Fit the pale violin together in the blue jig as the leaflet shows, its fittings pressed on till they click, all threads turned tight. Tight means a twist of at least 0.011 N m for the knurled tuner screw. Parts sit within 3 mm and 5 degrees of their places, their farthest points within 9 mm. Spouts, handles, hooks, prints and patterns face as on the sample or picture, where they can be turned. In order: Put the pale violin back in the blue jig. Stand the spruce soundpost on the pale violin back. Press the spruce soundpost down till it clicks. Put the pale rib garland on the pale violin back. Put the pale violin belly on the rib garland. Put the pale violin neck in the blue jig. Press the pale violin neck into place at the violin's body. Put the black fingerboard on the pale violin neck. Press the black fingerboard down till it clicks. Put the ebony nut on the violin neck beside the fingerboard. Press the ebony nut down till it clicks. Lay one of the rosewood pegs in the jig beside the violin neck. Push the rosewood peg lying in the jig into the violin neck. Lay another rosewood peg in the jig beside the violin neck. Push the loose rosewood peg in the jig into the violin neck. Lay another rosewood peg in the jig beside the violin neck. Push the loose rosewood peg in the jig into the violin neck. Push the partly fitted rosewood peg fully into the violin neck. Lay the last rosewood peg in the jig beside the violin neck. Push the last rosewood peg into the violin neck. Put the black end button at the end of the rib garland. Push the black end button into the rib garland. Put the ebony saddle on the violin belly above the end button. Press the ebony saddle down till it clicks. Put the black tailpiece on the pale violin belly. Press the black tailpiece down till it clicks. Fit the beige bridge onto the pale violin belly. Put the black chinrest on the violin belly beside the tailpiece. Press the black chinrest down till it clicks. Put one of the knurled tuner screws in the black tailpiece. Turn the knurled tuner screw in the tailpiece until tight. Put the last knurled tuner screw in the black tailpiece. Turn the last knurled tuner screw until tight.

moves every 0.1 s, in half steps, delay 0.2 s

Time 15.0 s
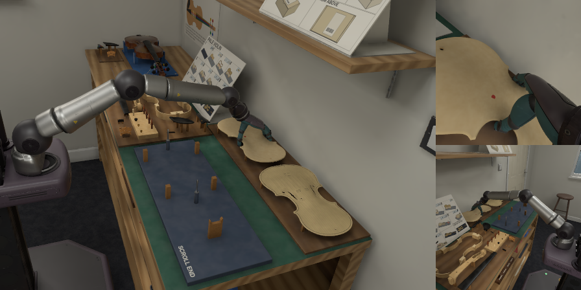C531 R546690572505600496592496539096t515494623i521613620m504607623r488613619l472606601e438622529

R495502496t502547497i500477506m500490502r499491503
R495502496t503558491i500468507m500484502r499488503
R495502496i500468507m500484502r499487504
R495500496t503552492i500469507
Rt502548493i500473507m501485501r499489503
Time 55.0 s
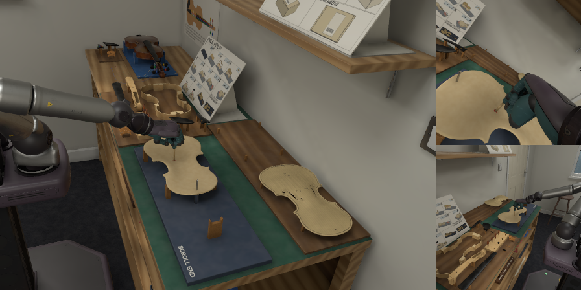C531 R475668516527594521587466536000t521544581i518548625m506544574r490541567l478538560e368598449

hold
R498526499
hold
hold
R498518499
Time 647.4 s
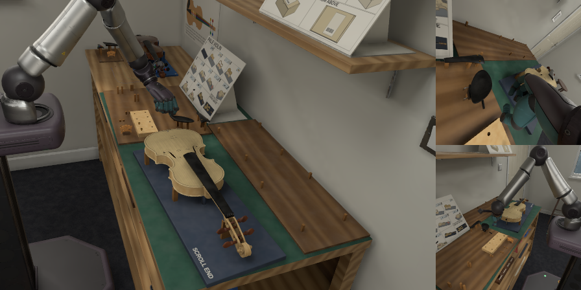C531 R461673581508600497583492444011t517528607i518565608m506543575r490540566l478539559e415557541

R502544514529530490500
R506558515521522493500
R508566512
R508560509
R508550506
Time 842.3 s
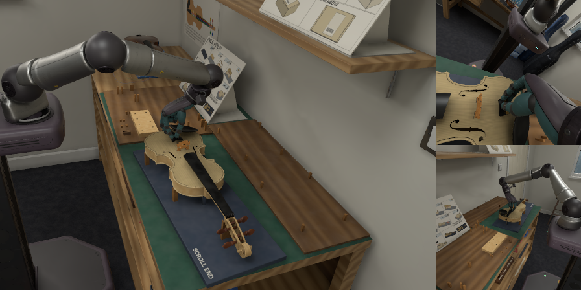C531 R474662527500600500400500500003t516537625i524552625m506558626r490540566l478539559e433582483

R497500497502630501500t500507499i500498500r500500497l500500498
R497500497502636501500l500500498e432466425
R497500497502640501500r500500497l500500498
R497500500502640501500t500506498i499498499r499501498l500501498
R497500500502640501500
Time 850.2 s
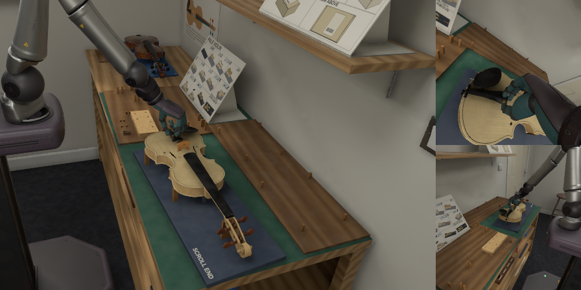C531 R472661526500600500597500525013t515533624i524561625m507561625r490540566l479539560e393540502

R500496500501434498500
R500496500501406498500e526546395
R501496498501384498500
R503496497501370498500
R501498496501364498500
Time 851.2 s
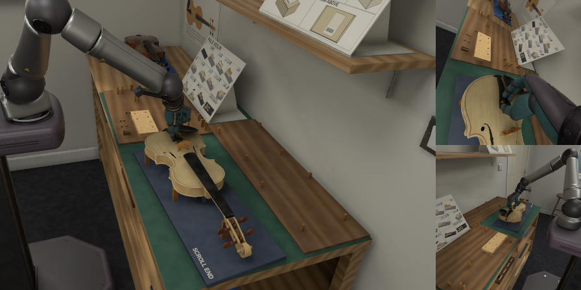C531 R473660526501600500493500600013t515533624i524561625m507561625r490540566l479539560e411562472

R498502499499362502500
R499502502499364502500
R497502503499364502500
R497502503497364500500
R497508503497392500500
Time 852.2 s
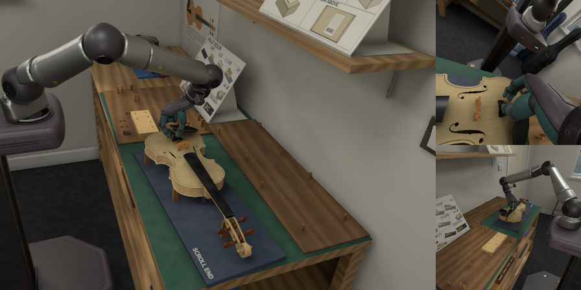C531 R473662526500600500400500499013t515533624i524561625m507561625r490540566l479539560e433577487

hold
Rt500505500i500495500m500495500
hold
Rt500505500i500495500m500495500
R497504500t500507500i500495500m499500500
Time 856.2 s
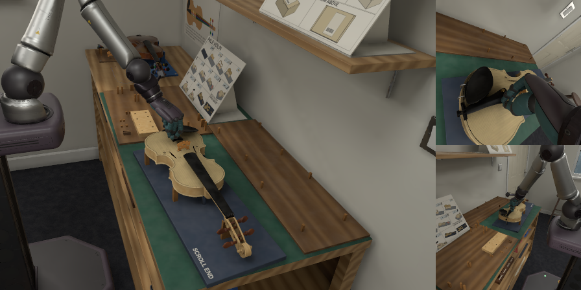C531 R472664527499600501592501460000t514542624i522546623m506554625r490541558l479541553e386553564

R502494494500582497500e472650634
R502496494498596499500
R502496494497612497500
R502496494497626497500
R503496493497634497500
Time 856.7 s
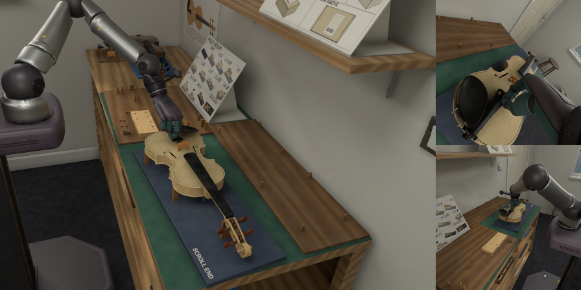C531 R472663528499600501564502423000t513541624i522544623m506554625r490541558l479541553e382575585

R502496491498640499500
R502496491497640500500e610578478
R500496490499636502500i501505502e615556462
R499496492497602500500t505502499i502508503m500498499r500500501l500500501
R499498492499562502500t506496501i503513504m500503500r500499504l500500502
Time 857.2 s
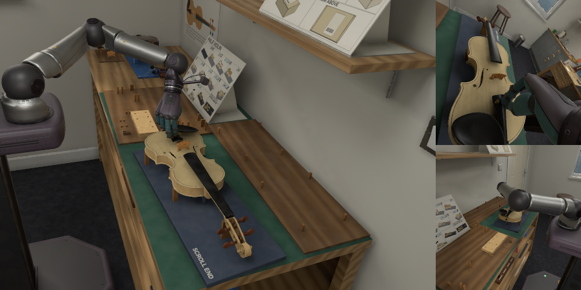C531 R473663528500600500470501405000t509543623i521543622m506554625r490541558l479541553e398604591

R498498493t506491501i503516504m500506500l501498506
R498498493500512500500t506491501i503518504
Rt505491501i502520504m500504499r500500502
Rt502496501i502521505m500502500r500500502
Rt500499500i500507501r500500502l500500501
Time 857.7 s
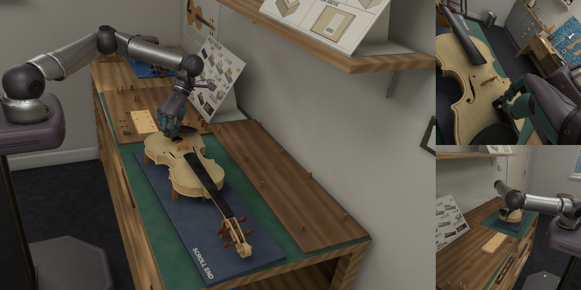C531 R473663527500600499446499416011t515533624i524558625m507560625r490540563l479539559e405606588

Ri500498500m500499500r500500502
Ri500495500
Ri500496500r500500501
hold
hold
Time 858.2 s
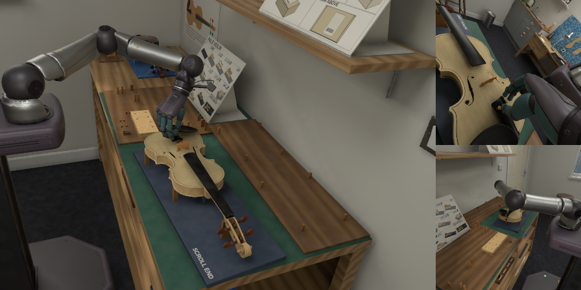C531 R473663527500600500446500416013t515533624i524561626m507561625r490540566l479539560e405606588

R500492497
R500484497500494500500
R498482499501458498500
R497486497501416498500e425476532
R496490499500384500500
R496494499498368499500
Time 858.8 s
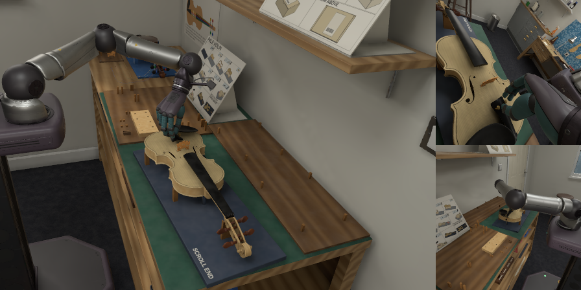C531 R473661527500600500462501408013t515533624i524561626m507560625r490540566l479539560e400603590

R497496497498364499500
R495498496498364499500
R497496495497372497500
R495498496497382497500
R495500496497396497500
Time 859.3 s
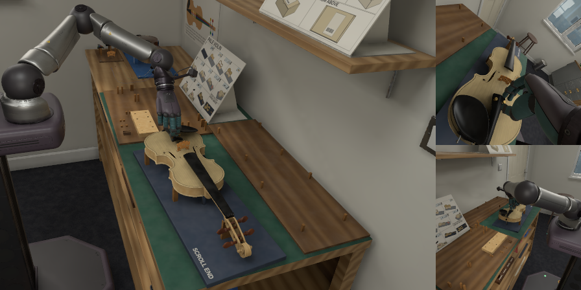C531 R473660527500600502549502413013t515533624i524561626m507560625r490540566l479539560e383584590

R495500496498412499500e511340362
R498498496500424497500
R498498496500434497500
R498496496500438497500
R498494499500444497500
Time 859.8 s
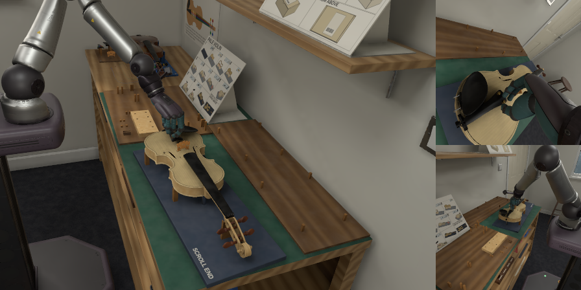C531 R472661527499600501590501457013t515533624i524561626m507560625r490540566l479539560e385553563

R498492499500450497500
R500492500501458498500
R500494500501460498500
R500494500501462498500
R500494500501462498500
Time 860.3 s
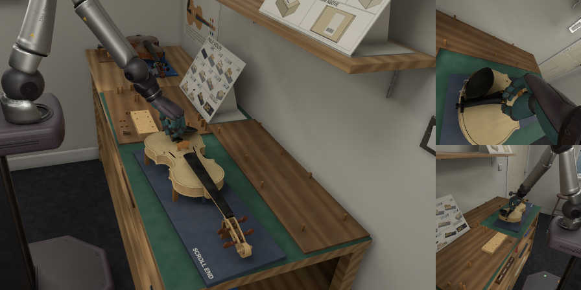C531 R472661527499600500599501490013t515533624i524561626m507560625r490540566l479539560e390540532

R498494499501464498500
R498496499501462498500
R498496499501458498500
R501496498501454498500
R501494498501452498500e509516399
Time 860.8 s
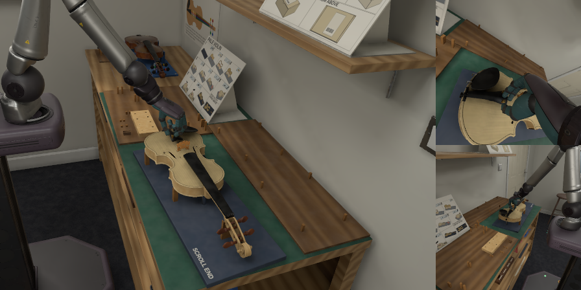C531 R472661527500600500599500516013t515533624i524561626m507560625r490540566l479539560e392539510

R501494498503452500500
R500496500503450500500
R500498500501432498500
R500498500501404498500
R500498497501382498500e542554406
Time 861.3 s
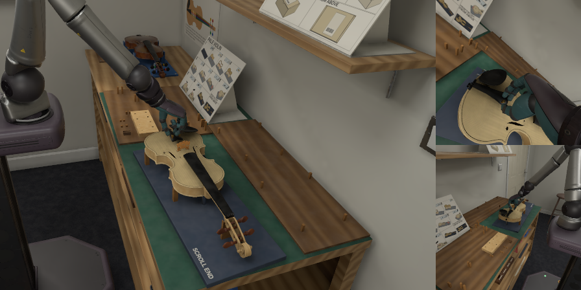C531 R473660527500600500587500550013t515533624i524561626m507560625r490540566l479539560e394543492

R501496496501370498500
R499498494500364500500
R498500496500362500500
R498500496500362500500
R500500497499362502500
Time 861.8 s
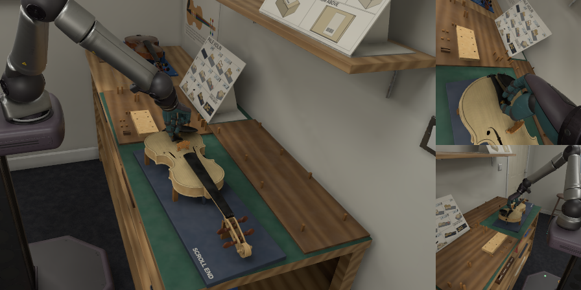C531 R473660527501600500518500598013t515533624i524561626m507560625r490540566l479539560e405555477

R498500499499362502500
R498502499499362502500
R497504500499362502500
R499504502499362502500
R499508502499392502500
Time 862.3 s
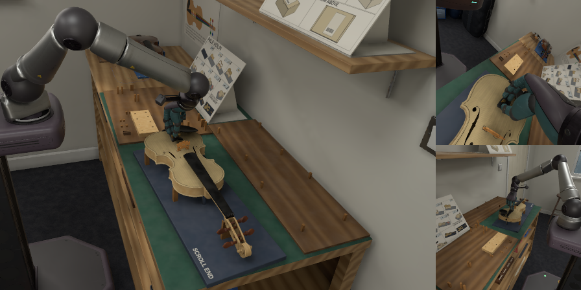C531 R473660526501600501430500572013t515533624i524561626m507560625r490540566l479539560e423569478

R497516503499432502500
R497516503
hold
R497504500
hold
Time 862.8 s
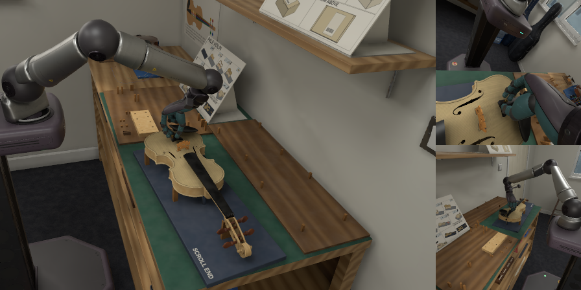C531 R473662526500600501405500531013t515533624i524561626m507560625r490540566l479539560e430575484

hold
Rt500504500i500494499m500495500
hold
Rt500504500i500494500m500495500
Rt500506500i500496501m500501500
Ri500496500
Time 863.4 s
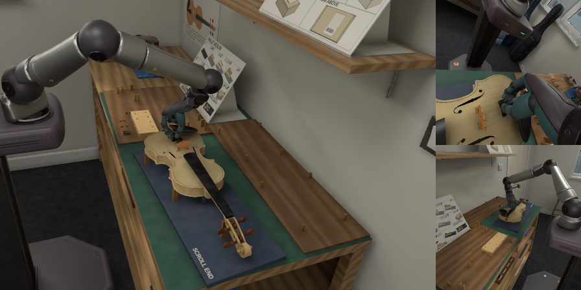C531 R473662526500600500405500530008t515534625i524555625m507558626r490540566l479539560e430575484

Rt500508499i500496499
R496504502499514502500t500506499i500498499m500498499
R496504502499552502500t501509497i499498499m499495498r500500499l500500499
R494504501500592500500t501510497i499498499r500500497l501500497
R493504499502620501500i499497500m500495499
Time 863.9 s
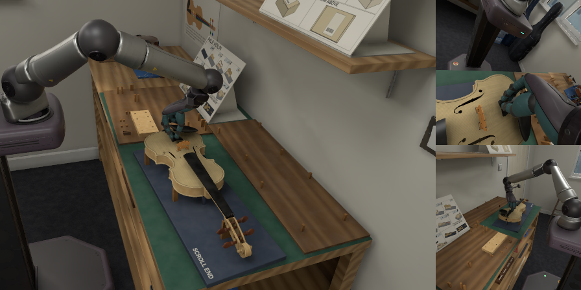C531 R474662526500600500407500538004t514536625i524550625m506559626r490540566l479539560e429574484

R493504499502634501500m500497499r500500497l501501497
R496500499502638501500m500497499r500500497l501500497
R497500500502642501500l500500498
R497500500502642501500t502506498r500501498l500501498
R497500500502642501500m500496499r500501498
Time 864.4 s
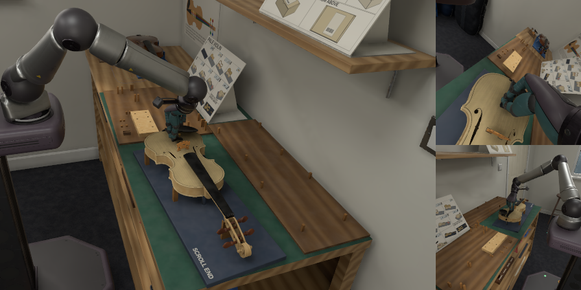C531 R473663526500600500459500591000t514541624i523547624m506556625r490540561l479539555e419567476

R497500500500642500500
R497502500500640500500m500497499r500501499l500501499
R497502500500640500500
R498500499500632500500i501502501
R498500499498612499500
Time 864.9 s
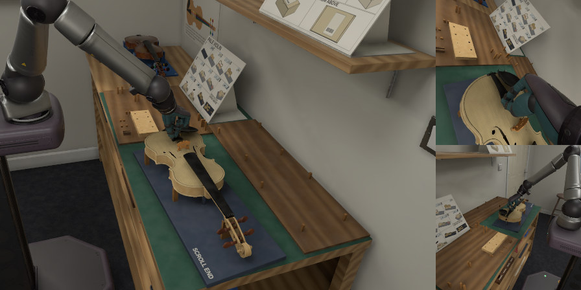C531 R472663526499600501560500580000t512541624i522544623m506555624r490541559l478541553e400550480

R500500500498590499500
R500500500498572499500i501503501
R503500500500564497500r500501499
R503500500500556497500t504506499
R503498500500548497500
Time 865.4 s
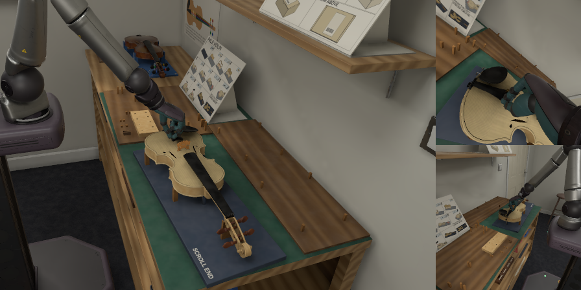C531 R472663527499600501596501529000t512541623i522544623m506554624r490542558l478541553e396541499

R503498500498540499500m500498500
R504498498498534499500
R506498499500532500500t504507498
R504498498500532500500m500498499
R504500498500532500500t504505499i501505502m500499500r500499501
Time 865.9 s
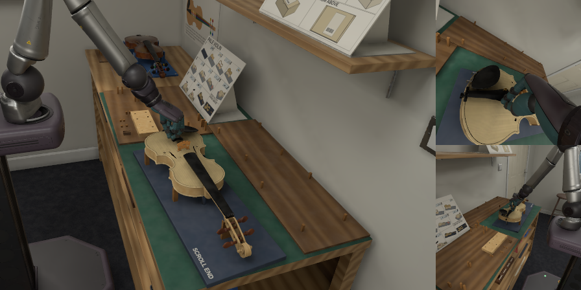C531 R472663527500600501600500500000t512541624i522543623m506553625r490542558l478541553e394540517

R504500498498532499500r500499502l500499501
R504500498498534499500t503504499e476538660
R507500498498538499500i502505501
R507498498498542499500l501500501e463582699
R507496498498546499500i502506502e461598689
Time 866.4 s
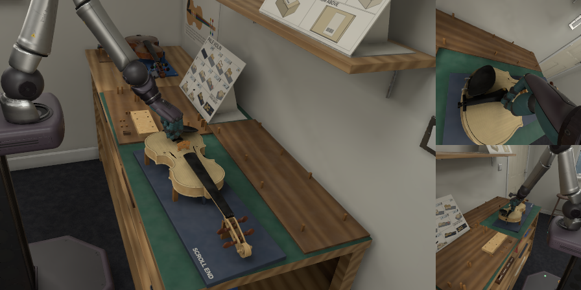C531 R471664527499600501597501477000t511541624i522543623m506553625r490541560l478540554e390544544

R507494498498548499500r500500501e461606666
R507492498498548499500
R507494498498554499500t503504498e469620631
R505494497498570499500i503508502e472652631
R505494497497586500500i503508502m500499499
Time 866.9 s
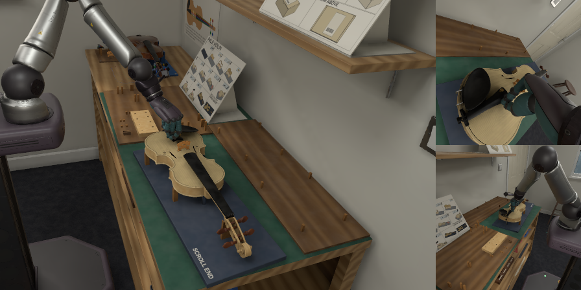C531 R472664527500600502585501447000t511540624i522542623m506553625r490541561l479540555e384563576

R505494497497604500500t502505499
R504494495497620500500
R504496495497632500500t502504499i504509503m500499500
R502496494496638502500t503507498i503505501m500498499
R501498493496640502500i502504501r499500499l500500499e603586483
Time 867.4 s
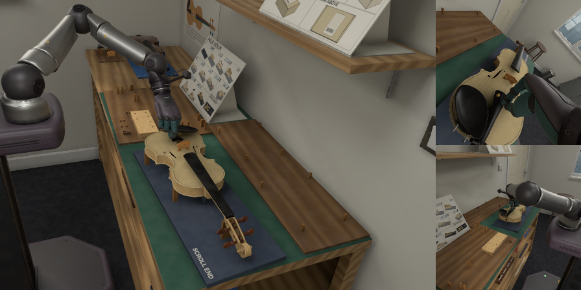C531 R473663528501600502531502405000t511541624i522542623m506554625r490541561l479540555e385596594

R501498493496640502500t504507499r499500498
R499496494497614503500t505505499i503506502m500498499r500500499e601542461
R499496494497572503500t505499500i504512504m500502500r500500502l500500502
R498498496499536502500t506493501i503519504m500506501r500499505l500500503
R498498496t506493501i502518503m500506500r500500504l500500503
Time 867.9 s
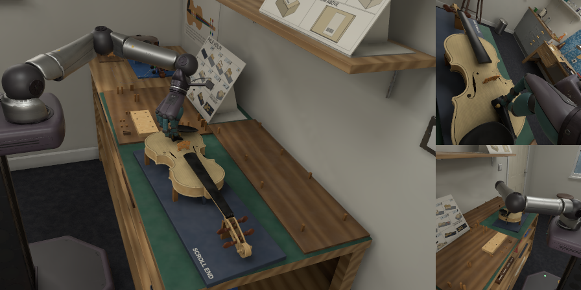C531 R473663527501600500451500413000t509540624i522542623m507554625r490541560l478540554e404608590

Rt507493501i501516501m500505500r500500502
Rt506495501i499506500r500500502l500500502
Rt504496500i499501500
Rt503498500
Rl501499501
